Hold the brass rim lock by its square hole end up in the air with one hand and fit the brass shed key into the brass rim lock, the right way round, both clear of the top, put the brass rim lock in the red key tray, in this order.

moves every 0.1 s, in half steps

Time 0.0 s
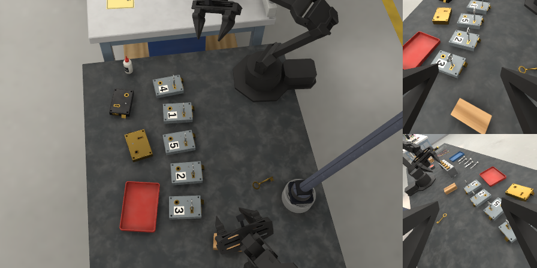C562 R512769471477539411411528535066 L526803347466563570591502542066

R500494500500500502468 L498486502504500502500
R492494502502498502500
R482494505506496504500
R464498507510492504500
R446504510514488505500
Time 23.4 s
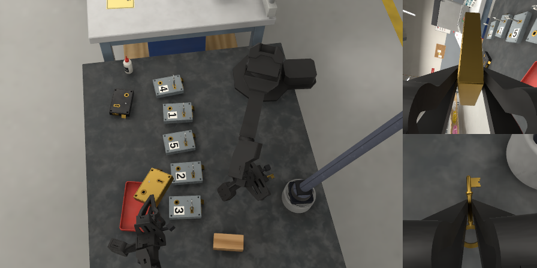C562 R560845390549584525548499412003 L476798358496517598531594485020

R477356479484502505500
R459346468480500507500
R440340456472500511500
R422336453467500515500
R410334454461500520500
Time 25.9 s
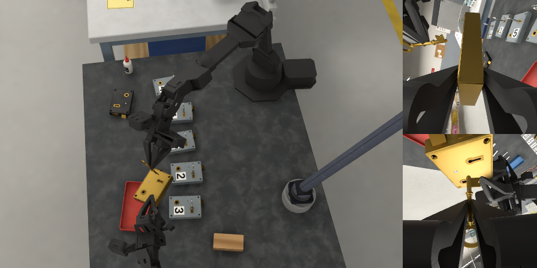C562 R474781371471561426575466443003 L475798358496517598531594485020

hold
hold
R502456508490498508500
R504456506487494513500
R506456504483490519500
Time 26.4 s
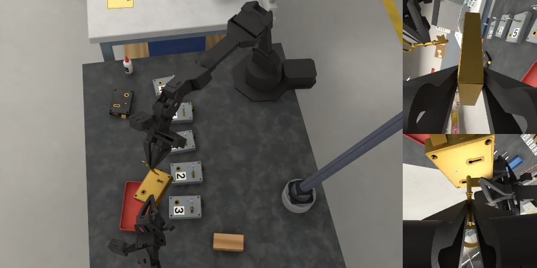C562 R474782371471559425577467445003 L475798358496517598531594485020

R506458504481488525500
R508458504479486527500
R508460504477486527500
R506464504479488523500
R504470504481492517500
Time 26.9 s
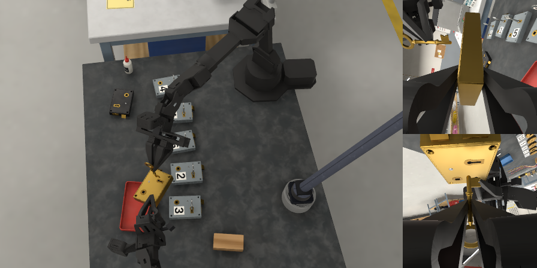C562 R475783370473548417587476458003 L475798358496517598531594485020

R506486500488496508500
R508502494494498502500
R508500494
R508498494
R506496496498500500500
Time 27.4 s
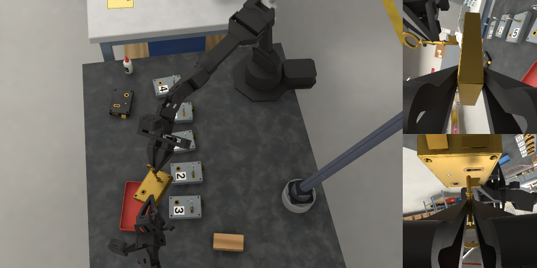C562 R476785369473546415588476459003 L475798358496517598531594485020

hold
R502490498
hold
R502486498
R504472502494502504500
R506456504492502506500
R508454504
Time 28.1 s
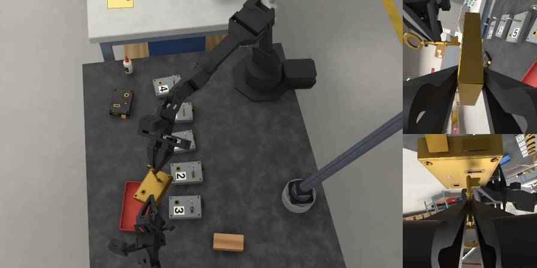C562 R475785369473546415588476459003 L475798358496517598531594485020

R510454504490502506500
hold
hold
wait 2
R506476500496500504500
R504494498500498502500
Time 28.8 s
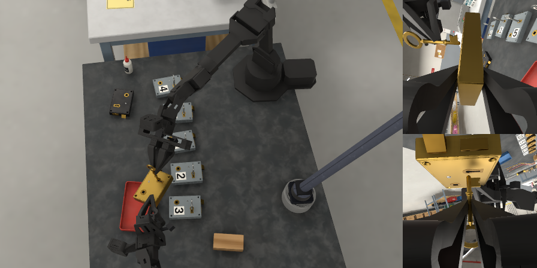C562 R476785369472545415587476458003 L475798358496517598531594485020

R506498496
R506500496
R504500496500498502500
R504498498
R504498498498500502500
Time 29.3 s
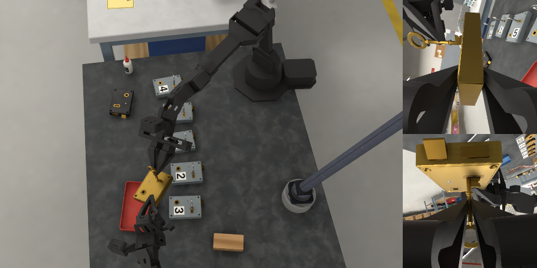C562 R476787369473546415588477459003 L475798358496517598531594485020

R504500498
R504500498
R504498498
R504496498 L494466500
hold
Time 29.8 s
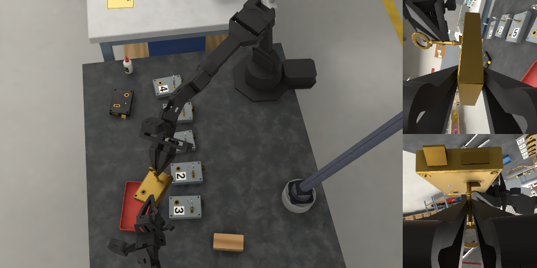C562 R476788369472545415588477459003 L475798358496517598531594485020

hold
hold
R504496498
R504502498
R506508498
R506514498
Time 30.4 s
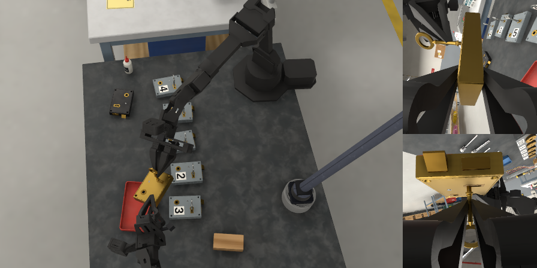C562 R477789369472545415588477459003 L475798358496518598531594485020

R508518496
R508522496500500500500
R508520496
R506516496
hold
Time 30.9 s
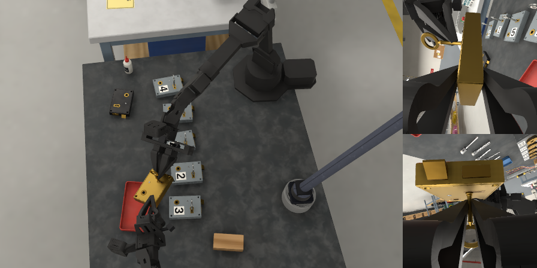C562 R477792369471544415588477458003 L475799358496518598530594484020

hold
hold
R506486502500500502500
R504464506498500504500
R504458508496500504500
R502454508
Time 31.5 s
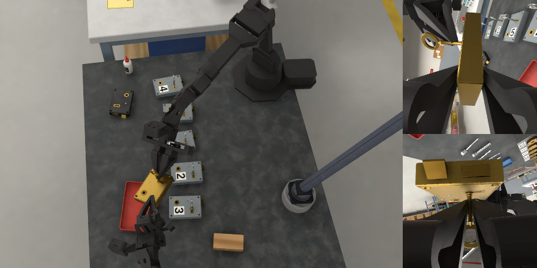C562 R477792369471545416587476458003 L476800358496519598530594483020

hold
R500454506
hold
hold
R500468504496500504535
R500480502
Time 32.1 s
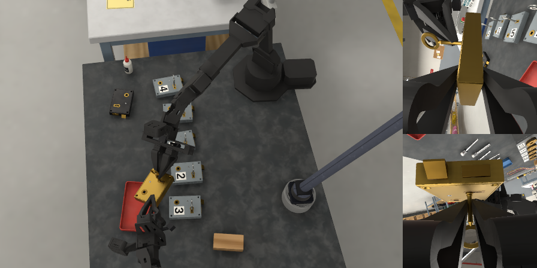C562 R478792369472546416588476458004 L476799359497518598531594483020

R500484502498500504500
R500484502
R502474510
R505458522496500504500 L494458500506498506500
R510446538 L494460502
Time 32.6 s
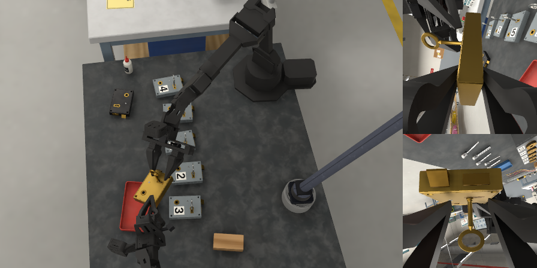C562 R478793370472547416588477458038 L475799358496518598531594484020

R514428553494502504500 L494466506504500508500
R510418560494502508500 L493484514495498512500
R504416558495502514500 L489508524481496519500
R488412549493506518500 L483532535467492527500
R474410541489510520500 L478544541457488534500
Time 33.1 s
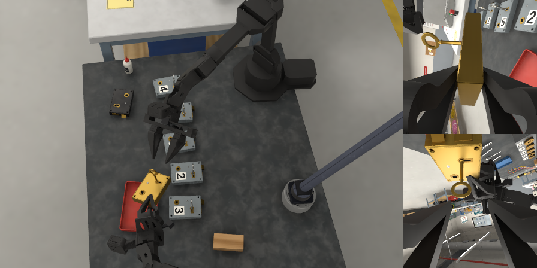C562 R478784379469545416588481457038 L474806361492531595524593472020

R471424533491514514500 L470544541454484542500
R475442529 L462538538454482546500
R487454523492510508500 L459524532460482548500
L459512526466482545500
L461498522474484543500
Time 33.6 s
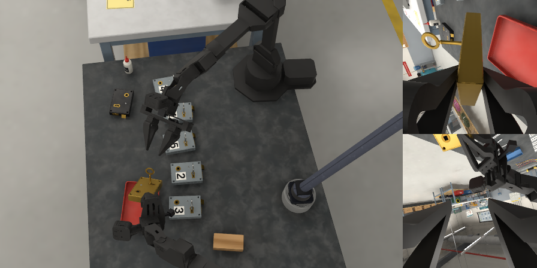C562 R474780383462542418586483452038 L468819366471555578505583444020

L465488519480486539500
R502464508 L473488517483488535500
L481488513487490529500
L487484513493492522500
L490480510497496516500
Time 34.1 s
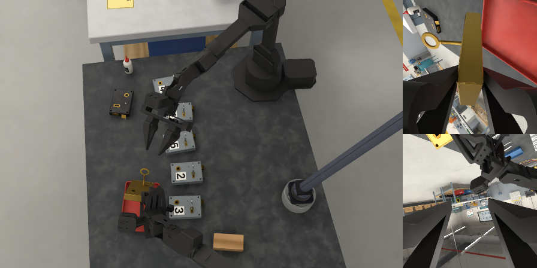C562 R474780383462542418586483452038 L465822368456558569496575434020

hold
hold
L494474504504498506500
hold
hold
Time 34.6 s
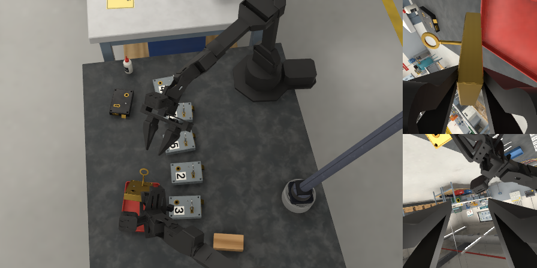C562 R474780383462542418586483452038 L464823368454558568494574433020

L498484504504498502500
L500496506504496500500
L502512506506494498500
L502520506506492496500
L500520506
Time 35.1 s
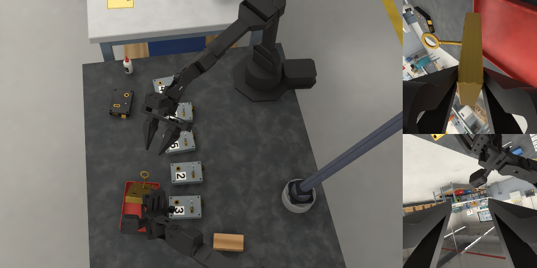C562 R474780383462542418586483452038 L465829368454559567498574433020

L498512506506494498500
L496502506
L494494504
hold
L496482506
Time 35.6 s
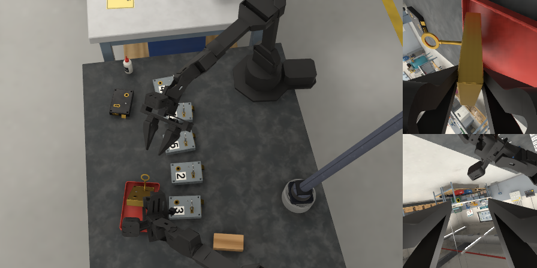C562 R474780383462542418586483452038 L465833368454559566500575434020

hold
hold
L494478506504498504526
L492478506504498506500
L492480506
